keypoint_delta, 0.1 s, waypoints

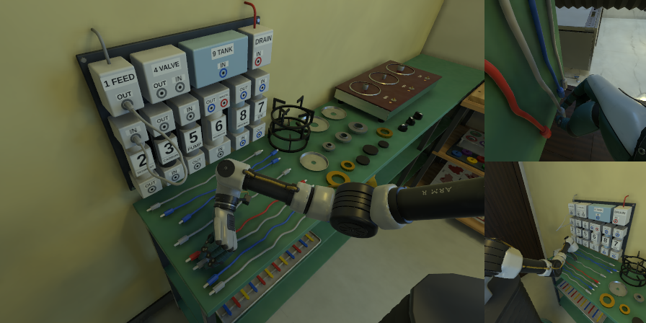R -87 651 338, -66 62 -43, 55 0 -84, 3, tips 15 33 124, 16 58 125, 6 44 66, -10 41 57, -21 40 52. Base. Camera 1481, 1 67 74, 100 -1 0

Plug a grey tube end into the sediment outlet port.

R495465498497502511490502517t501513496i502487495m500500498r500500499l500501499 B500500500
